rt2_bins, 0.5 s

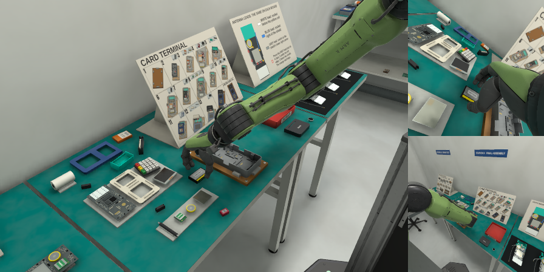R 374 -455 849, 0 0 -100, 20 -98 0, 48, tips 15 15 124, 24 78 126, 6 78 125, -10 40 66. Base. Camera 783 102 1443, -50 -65 -57, -79 61 0

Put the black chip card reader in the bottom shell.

0 127 128 121 128 128 128 127 128 128 128 128 128 128 128 128 128 128 128 128 128 128 128
